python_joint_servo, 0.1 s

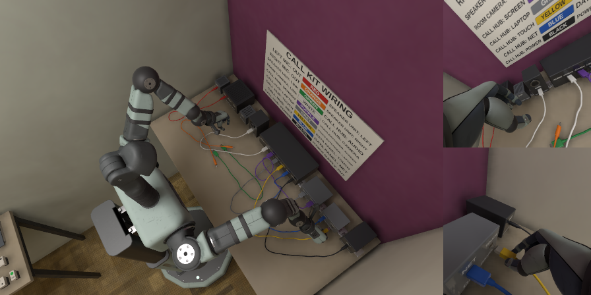R joints 103 10 4 83 40 12 91, 566 -404 50, 49 -3 -87, -8 -100 -1, 3, tips 13 28 104, 13 51 105, 5 38 53, -8 36 46. L joints 145 22 13 130 22 25 14, 480 219 205, 8 -20 -98, -94 -33 -1, 13, tips 13 -22 104, 13 -57 105, 5 -37 62, -9 -34 55. Torso joints 808. Base. Camera 185 -386 1411, 16 39 -91, 83 -55 -9
right.servo_j([1.793, 0.179, 0.068, 1.454, 0.701, 0.202, 1.595])
right.gripper.move(0.003)
right.move_thumb(0.013, 0.028, 0.104)
right.move_index(0.013, 0.051, 0.105)
right.move_middle(0.005, 0.038, 0.053)
right.move_ring(-0.008, 0.036, 0.046)
left.servo_j([2.525, 0.388, 0.219, 2.271, 0.385, 0.429, 0.240])
left.gripper.move(0.013)
left.move_thumb(0.013, -0.022, 0.104)
left.move_index(0.013, -0.057, 0.105)
left.move_middle(0.005, -0.037, 0.062)
left.move_ring(-0.009, -0.034, 0.055)
torso.move(0.808)
base.move(0.000, 0.000, 0.000)

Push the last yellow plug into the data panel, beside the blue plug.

right.servo_j([1.792, 0.179, 0.068, 1.449, 0.701, 0.196, 1.591])
right.gripper.move(0.000)
right.move_thumb(0.014, 0.041, 0.100)
right.move_index(0.015, 0.038, 0.100)
left.move_thumb(0.012, -0.022, 0.104)
left.move_index(0.012, -0.057, 0.105)
